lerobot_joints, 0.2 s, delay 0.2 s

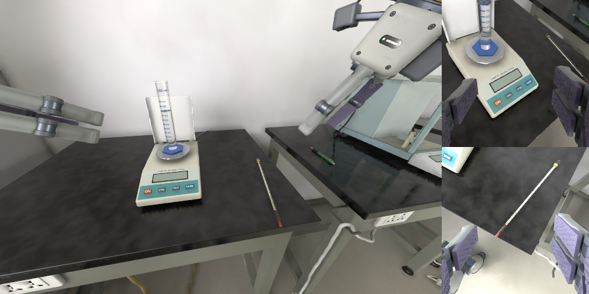R joints 157 56 88 105 118 95 22, 380 -208 257, 37 22 -90, 54 -84 2, 80. L joints 131 78 117 127 108 70 31, 374 198 261, 64 -53 -55, -55 -82 16, 80. Torso joints 400. Camera 140 -8 341, 88 -7 -48, -8 -100 0
{"right_j1.pos": 156.9, "right_j2.pos": 55.6, "right_j3.pos": 88.3, "right_j4.pos": 104.8, "right_j5.pos": 117.7, "right_j6.pos": 94.8, "right_j7.pos": 22.4, "right_grip.pos": 67, "left_j1.pos": 130.9, "left_j2.pos": 78.2, "left_j3.pos": 116.9, "left_j4.pos": 127.3, "left_j5.pos": 108.5, "left_j6.pos": 70.0, "left_j7.pos": 30.9, "left_grip.pos": 67, "t1.pos": 400.5}

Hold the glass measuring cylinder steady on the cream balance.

{"right_j1.pos": 152.2, "right_j2.pos": 54.3, "right_j3.pos": 86.3, "right_j4.pos": 114.2, "right_j5.pos": 102.1, "right_j6.pos": 86.1, "right_j7.pos": 45.0, "right_grip.pos": 26, "left_j1.pos": 130.6, "left_j2.pos": 63.2, "left_j3.pos": 110.9, "left_j4.pos": 115.9, "left_j5.pos": 96.1, "left_j6.pos": 74.0, "left_j7.pos": 33.5, "left_grip.pos": 58, "t1.pos": 400.4}
